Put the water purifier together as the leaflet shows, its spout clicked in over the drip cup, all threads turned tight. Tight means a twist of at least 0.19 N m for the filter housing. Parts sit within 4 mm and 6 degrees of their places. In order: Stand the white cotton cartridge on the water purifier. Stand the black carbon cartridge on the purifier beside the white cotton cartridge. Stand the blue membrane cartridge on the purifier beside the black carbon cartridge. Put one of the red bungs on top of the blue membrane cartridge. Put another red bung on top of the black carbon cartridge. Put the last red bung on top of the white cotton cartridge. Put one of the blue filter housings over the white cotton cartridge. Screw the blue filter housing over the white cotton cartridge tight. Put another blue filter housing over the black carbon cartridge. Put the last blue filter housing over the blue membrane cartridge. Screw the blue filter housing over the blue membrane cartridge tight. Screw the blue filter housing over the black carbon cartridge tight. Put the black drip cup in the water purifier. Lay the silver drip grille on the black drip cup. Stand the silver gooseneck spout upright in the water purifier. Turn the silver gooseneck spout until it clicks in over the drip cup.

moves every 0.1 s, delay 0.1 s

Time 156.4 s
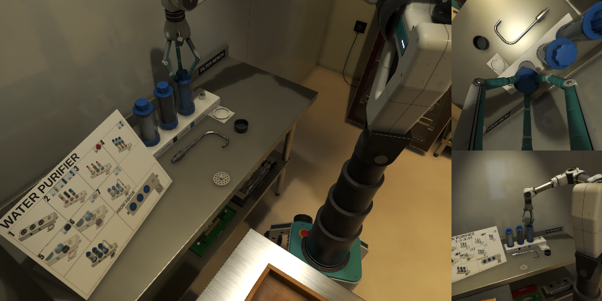C548 R459668492500600500408500539033t500477698i520512699m481513699e542567520

R502498498500569500500e498493496
R502498499500569500500m526478488
R502498499500569500500
R502498498500568500500e498493496
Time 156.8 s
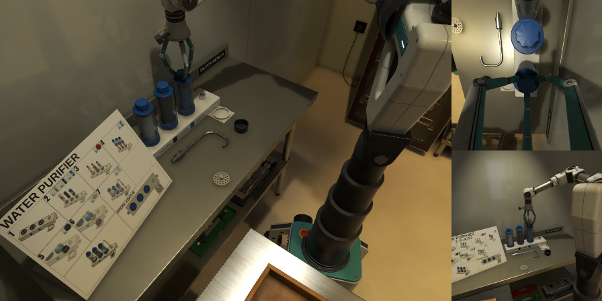C548 R459668492500600500467500594033t500477698i520512699m480512699e542564519

R502498498500567500500
R502498498500562500500
R501498498500553500500e497494495
R502498498500534500500
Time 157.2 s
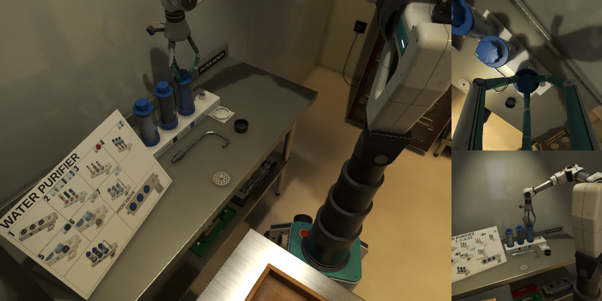C548 R459668492500600500550500586033t500476698i519511699m480512699e541561517

R501498498500517500500
hold
hold
hold
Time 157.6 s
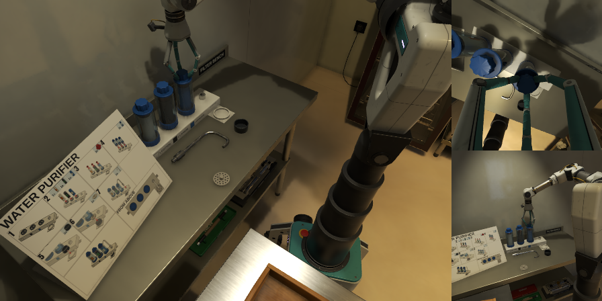C548 R459668492500600500563500578033t500476698i519512699m480512699e541560517

hold
Ri472482488m526478488
R501497497t500520494i476484490m522480490
Rt500516496i482487493m517483493
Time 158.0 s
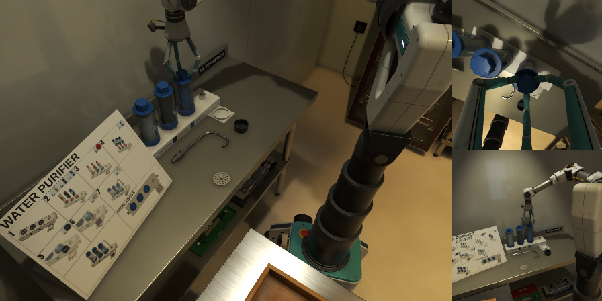C548 R459668492500600500563500578033t500476698i519512699m480512699e541560517

Rt500519494i478485491m520482491
Rt500521493i475483489m523480489
Rt500524492i472482488m526478488
hold
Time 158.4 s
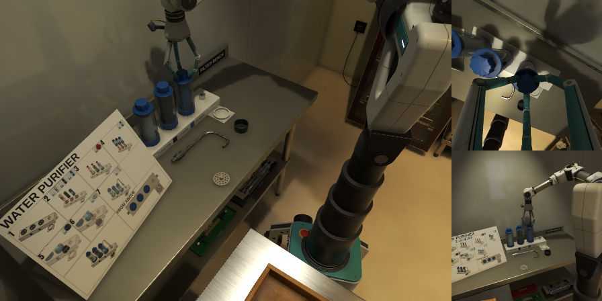C548 R459668492500600500563500578033t500476698i519511699m480512699e541560517

hold
Rt500512497i486490495m513489495
R501497497501497501500t500499500i500500501m500500501
R501497497501484501500i501500500m499500500
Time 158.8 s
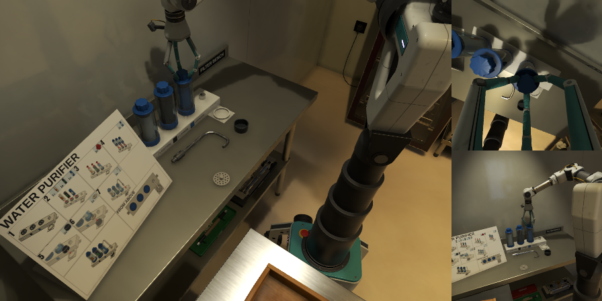C548 R459668492500600500562500578035t500476699i520512699m479512699e541560517

R501498498500467500500t500498500i501500500m499500500
R501499498500450500500t500498500i501499499m499500499e501511505
R501499499500439500500t500497500i502498499m498501500
R501498498500433500500t500495500i506500499m495503500e502510505
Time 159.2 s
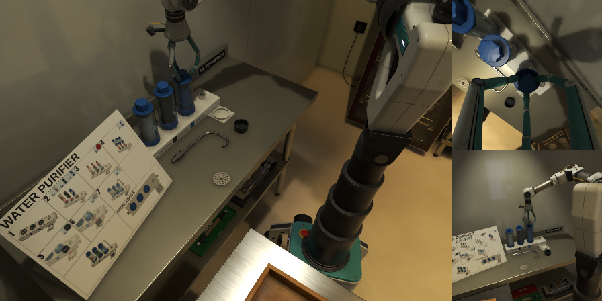C548 R459668491500600500525500597040t500473699i522514699m478513699e541561518

R502499499500432499500i505502500
R501498499500431500500e501510504
R500499499500431500500t500499501
R501499499500431500500e501508503
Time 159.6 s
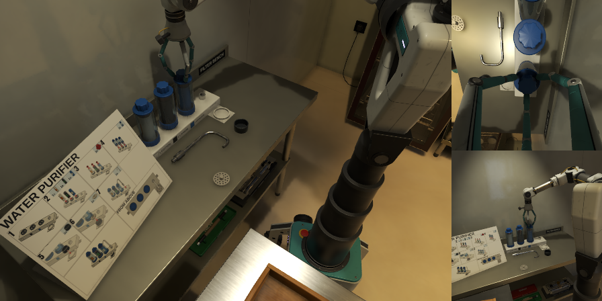C548 R459667491500600500445500584049t500469699i527515699m473515699e542564519

R501499499500431500500m499501500
R501498499500431500500e500507502
R501499499500431500500
R501499499500431500500e500508502
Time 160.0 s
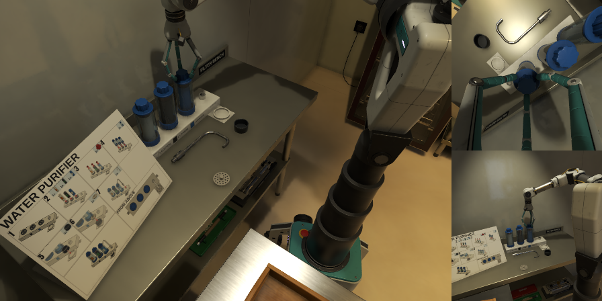C548 R459667491500600500401500515050t500468700i527515699m472516699e542567520

R501499499501431500500
R501498499501431500500e500505501
R501499498500431500500
R501499498500432500500
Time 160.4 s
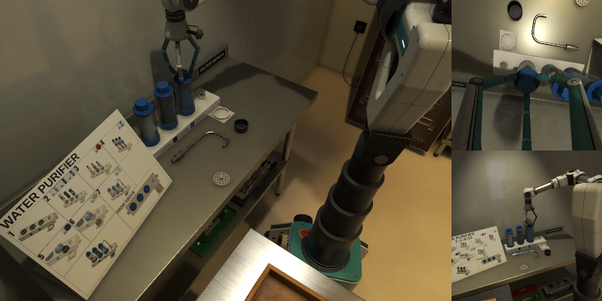C548 R459668492500600500423500436050t500468700i527515699m472516699e543569521

R501499499500432500500e501506502
R501498499501431500500
R501498499501431500500
R501498498500431500500e500506501
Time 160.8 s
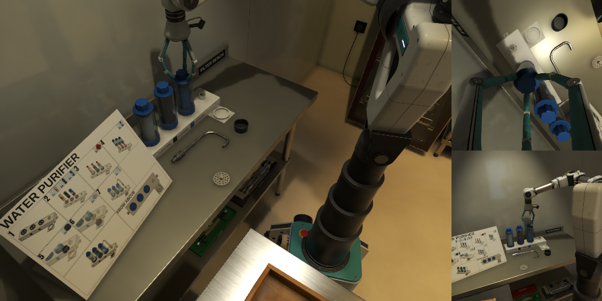C548 R459667492500600500495500400050t500468700i527515699m472516699e543571522

R501499499500431500500
R501498499500431500500e500505501
R501499499501432500500
R501498498500438500500e499504500
